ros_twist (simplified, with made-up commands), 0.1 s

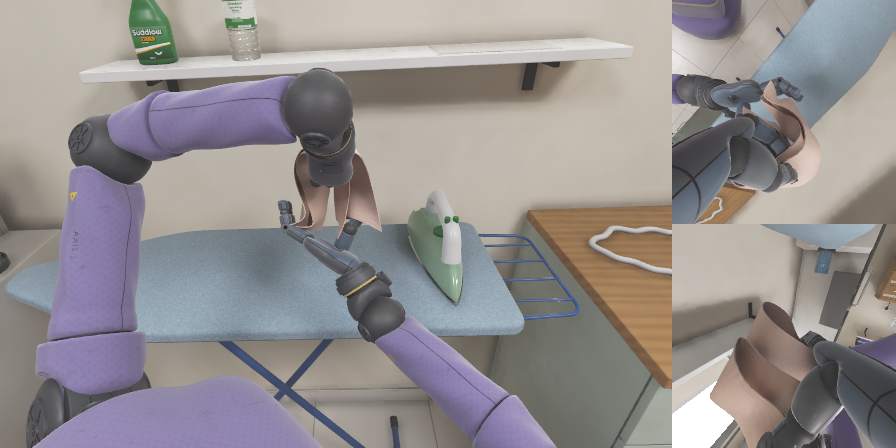R 512 288 1129, 44 31 85, -56 83 -1, 83, tips 17 -31 90, 26 113 92, 7 113 92. L 523 294 1212, 77 64 -5, 5 3 100, 0, tips 16 -32 107, 26 -47 108, 7 -48 108. Camera 143 -130 1420, 58 63 -51, 72 -70 -5

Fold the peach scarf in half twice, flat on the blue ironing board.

right_twist: {linear: {x: 0.000, y: 0.000, z: 0.000}, angular: {x: 0.00, y: 0.00, z: 0.00}}
right_gripper: {position: 0.083}
right_thumb: {thumb_x: 0.000, thumb_y: 0.070, thumb_z: 0.060}
right_index: {index_x: 0.000, index_y: -0.080, index_z: 0.060}
right_middle: {middle_x: 0.000, middle_y: -0.080, middle_z: 0.060}
left_twist: {linear: {x: 0.000, y: 0.000, z: 0.000}, angular: {x: 0.00, y: 0.00, z: 0.00}}
left_gripper: {position: 0.000}
left_thumb: {thumb_x: 0.000, thumb_y: 0.000, thumb_z: 0.000}
left_index: {index_x: 0.000, index_y: 0.000, index_z: 0.000}
left_middle: {middle_x: 0.000, middle_y: 0.000, middle_z: 0.000}
